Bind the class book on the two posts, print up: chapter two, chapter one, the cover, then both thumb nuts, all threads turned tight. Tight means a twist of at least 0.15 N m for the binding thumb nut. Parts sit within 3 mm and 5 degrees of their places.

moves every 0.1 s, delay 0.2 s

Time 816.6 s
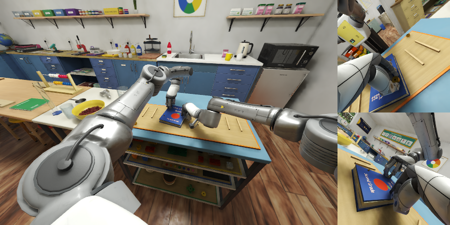C536 R522613394475583550463445575000t522548587i518553635m506547581r489536572e588550286 L502611418501600500539500592016t516465634i526433635m507434635r489453560e480545365

Lt498480493
L500499499t499482494i498509497
L500499499500499500500t499492498i499504499m500504499
L500499499500498500500t500501500i500500501m500499500
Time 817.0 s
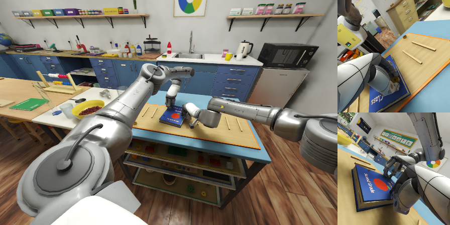C537 R521613394475583549463445575000t522548587i518553635m506547581r489536572e588550286 L502611418500600500540500591016t516465634i526434635m507434635r489453560e479544364

L500499499500498500500
L500499498500497500500t500501500i500500499
L499499498500491500500t500501500i500500499m500500499
L499500499500483500500t500502500i500498500m500498500
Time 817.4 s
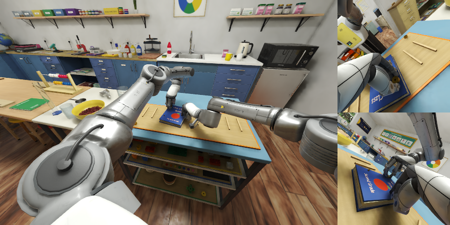C537 R521613394475583550463445575000t522548587i518553635m506547581r489536572e588550286 L502611418500600500538500593019t516467634i526432636m507432636r489453560e480545364

L500500499500470500500t499504500i500495500m500496500e503507499
L500500498501458500500t500503500m500496500
L498500498500450500500t500501500m500498500
L497500497500448500500t500501500m500498500r500502504e436490505
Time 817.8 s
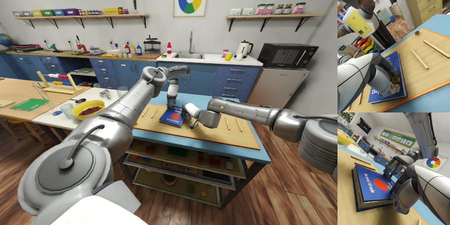C537 R521615394475583549463445575000t522548587i518553635m506547581r489536572e588551286 L502612419500600501497499600027t515471634i526428635m507428635r489453560e476546365

L499499498500447499500r500501505e426492501
L500498498500447499500i499500500r500501506e425493495
L500498499500448498500r500502505
L500498499501448498500r500502504e442479485
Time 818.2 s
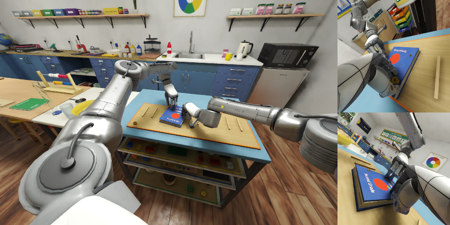C537 R522613394475583550463445575000t522548587i518553635m506547581r489536572e588550286 L502611418498600500429499570029t515472634i526427635m507426635r489454565e448540366

L500498499501448499500r500501503
L500499498501448499500r500500502
L500500498501453498500r500500502e473474483
L500500498501461498500
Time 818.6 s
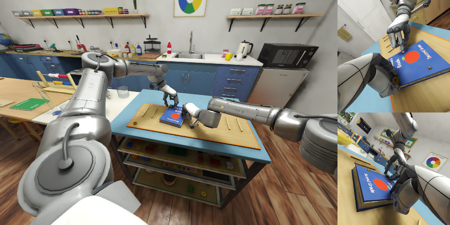C537 R522613394475583550463445575000t522548587i518553635m506547581r489536572e588550286 L502611418498600500400498502029t515472634i525427635m507426635r489456570e427530359

L500500499501466499500
L501500498501471500500e511467492
L501499498501476500500e516469494
L501499498501479500500e508483496
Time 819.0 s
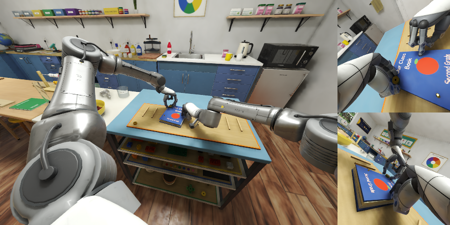C536 R522613394475583549463445575000t522548587i518553635m506547581r489536572e588550286 L502611419499600499412499452029t515472634i525427635m507426635r489456571e425517354

L501501497501481499500
L500501497500481499500e485517501
L500501499500473500500e481528503
L500500500500460500500e487531506
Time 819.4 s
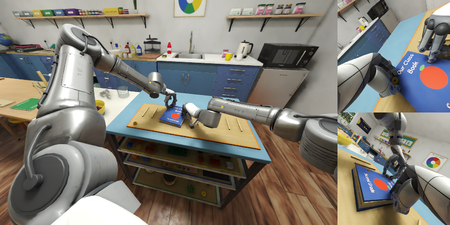C536 R522613394475583550463445575000t522548587i518553635m506547581r489536572e588550286 L502611418500600500430499429029t515472634i525427635m507426635r489456571e424516353

L500499501501451499500
L501498500501449499500
L503499499501448500500
L502500499500448501500
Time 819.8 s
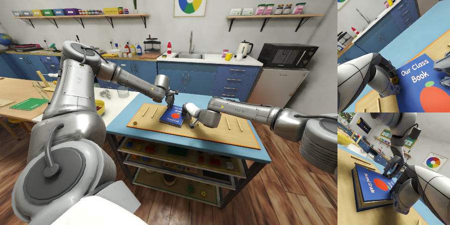C536 R522613394475583550463445575000t522548587i518553635m506547581r489536572e589550286 L502611418501600500488500401029t515472634i525427635m507426635r489456571e424525356

L501501500500447501500e552499515
L500501500499448501500
L501500499499448501500e554501510
L501500498499448501500
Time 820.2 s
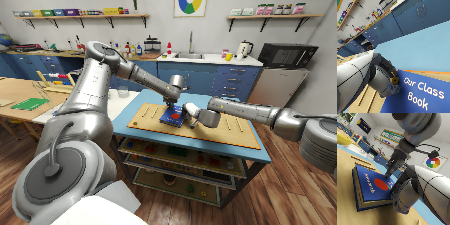C536 R522613394475583550463445575000t522548587i518553635m506547581r489536572e588550286 L501611419501600501560500420029t515472634i525427635m507426635r489456571e441525361

L502499499499447502500e554506505
L501499499499448501500
L502499499499448501500e547514502
L501500498499448501500e547515500
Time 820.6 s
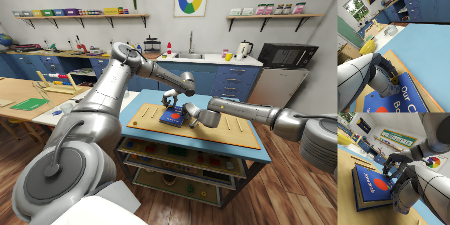C536 R521613394475583550463445575000t522548587i518553635m506547581r489536572e588550286 L501611419501600501599499483029t515472634i525427635m507426635r489456571e461527364

L502499498499459500500e538512499
L502499499500479500500
hold
L501499499
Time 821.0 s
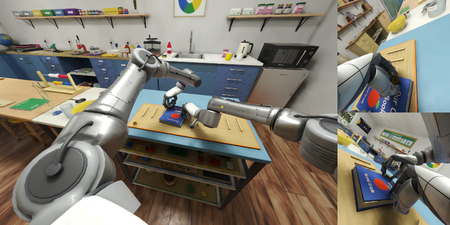C537 R521613394475583550463445575000t522548587i518553635m506547581r489536572e588550286 L501611418500600501592500538029t515472634i525427635m507426635r489456571e473531364

L501499499
hold
Lt500499500m500502500
L500501500500501500500t501496500i500504500m500505500
L500501501500502500500m500505500
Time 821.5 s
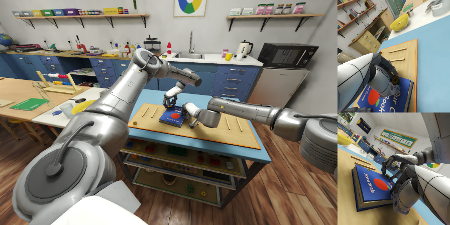C537 R521613394475583550463445575000t522548587i518553635m506547581r489536572e588550286 L502611418500600500592500538029t515472634i525427635m507427635r489456571e474531364

L500501500500504500500i500504500m500505500
L500500499500508500500t500497500i500504500m500504500
L500500500500525500500m499500500
L500500500500542500500t500494498i500502499m500504498e478483498
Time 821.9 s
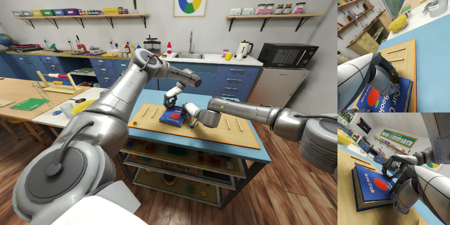C537 R521613394475583550463445575000t522548587i518553635m506547581r489536572e588550286 L501611418500600500595500532020t516468634i525432635m507432636r489456571e473530364

L500500499500551500500t502479493i499509497m500511495r500500497
L500500499500553500500t504466485i498515494m499517492
L500499500500553500500t504464483i497517493m499519491r500500497e461487496
L500499500500553499500t504464483i497517493m499519491r500500497
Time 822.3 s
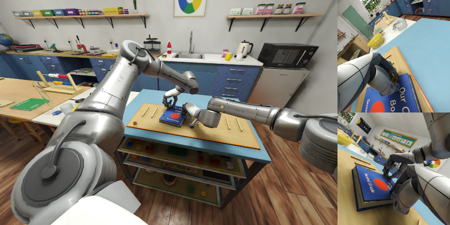C536 R521613394475583550463445575000t522548587i518553635m506547581r489536572e588550286 L502611418499600500594501465015t516465633i526434634m506433635r489456569e460523363

L499499500500552499500t504465484i497516494r500500497
L500500500500553499500t503467485m499518492r500500497
L500499500500553499500t503470487i498514495m500516493r500499497
L499499500500553499500t502473489i498512496m501514494r500499497
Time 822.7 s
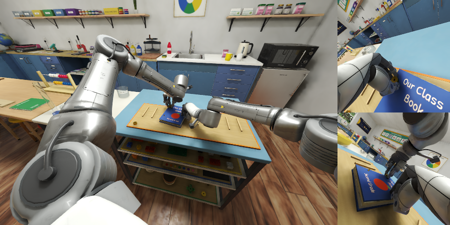C536 R522613394475583550463445575000t522548587i518553635m506547581r489536572e588550286 L502611418499600500542500409014t516465633i525434634m505434635r489456565e440521360

L499499500500553499500t501476491i498511496m501513494r500499497
L500499500500552499500t501478492i498510497m500512495
L500499500500547498500t501479493i498510497m499511495r500499498
L500500500499542499500t500480493i499509497e488502495
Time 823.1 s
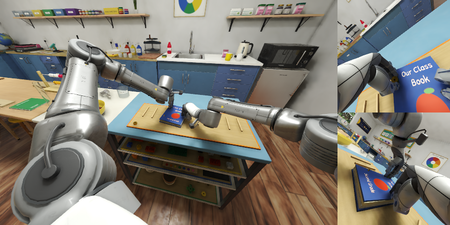C536 R522613394475583550463445575000t522548587i518553635m506547581r489536572e588550286 L502611418498600500475500403015t516465633i525434635m507433635r489455562e425523356

L500500500499538499500t500481493r500498499
L500499501500533499500t500481493
L500499501501529500500t501477492i498510497m500512495e507501504
L500499500500528500500t501474490i498511496m500513494e502515506
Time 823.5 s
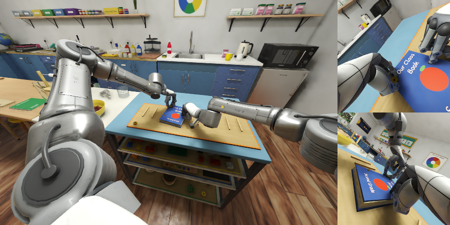C536 R522613394475583550463445575000t522548587i518553635m506547581r489536572e589550286 L502611418500600500421500438015t516466633i526434635m506434635r489453560e420522353

L500500500500531500500t501473489e500528509
L501500500500537501500t501474490e504537512
L501499500499542501500t501474491m500512495
L501499499499548500500t501475491
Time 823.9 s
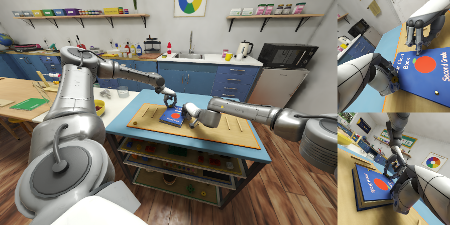C536 R522613395475583550463445575000t522548587i518554635m506547581r489536572e589550286 L502611418499600501402500479015t516466633i526435634m506434635r489453560e420531356

L501499499499552500500t501475491i498510497
L501499499499554500500t500477491i498508497m499511495
L501499499499554501500t500478492m499510496e566522519
L501500499499554501500t500480493i498507497m500509496
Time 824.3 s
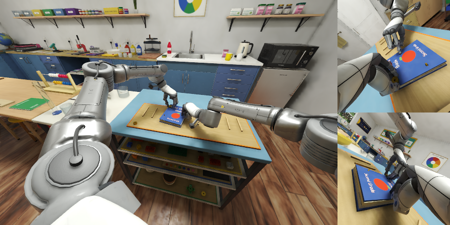C537 R522613394475583550463445575000t522548587i518553635m506547581r489536572e589550286 L502611418501600501413500549015t516466634i526435635m507434635r489453560e434543363

L501499499499553502500t500480493e579514508
R499509499 L501499498500549502500t500479493i498509498m500510496
L501500497500545502500t500478492i498510497m499511495
L500500496500542503500t500477492i498511497m499512495e559502495
